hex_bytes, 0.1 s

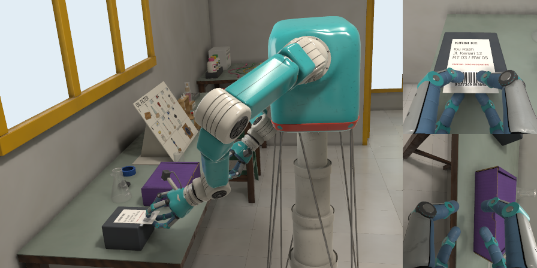R 18 606 1405, -74 63 -23, -54 -36 76, 45, tips 0 -29 123, 29 0 123, 0 29 123, -29 0 123. L -184 605 1132, -85 50 19, -19 -62 76, 28, tips 0 21 122, 20 0 123, 0 -20 122, -21 0 122. Base. Camera 685, -3 31 95, 100 8 0

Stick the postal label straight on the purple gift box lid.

800800800800800800A4C800800800800800800800800800800800800800800800800800800C1880081780C82780080D8007DB80D7E880080D800800800
